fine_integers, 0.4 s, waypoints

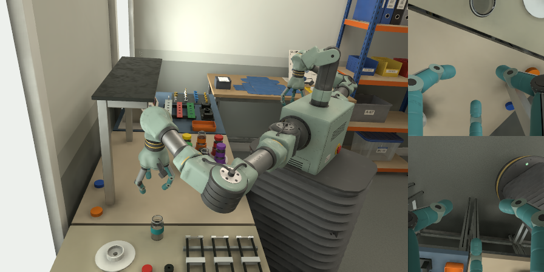R 294 -427 1008, 0 0 -100, -40 92 0, 73, tips 0 -44 146, 39 22 146, -38 22 146. L 309 545 955, 13 -4 -99, -8 100 -5, 64, tips 0 39 146, 34 -20 146, -35 -20 146. Base. Camera -309 1082 1539, 55 -71 -44, -76 -64 7
29359,-42710,100753,6356,-30759,-38,7274,0,-4432,14594,3865,2185,14641,-3829,2246,14600,30880,54503,95511,-1320,30113,-652,6359,0,3928,14615,3444,-2009,14611,-3476,-2028,14635,0,0,0

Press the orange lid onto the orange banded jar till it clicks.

29366,-42702,100759,6354,-30751,-52,7310,0,-4501,14595,3975,2261,14642,-3820,2212,14599,39763,65575,95242,-1902,30691,-812,6351,0,3901,14604,3448,-2020,14604,-3509,-2031,14627,10,0,-5
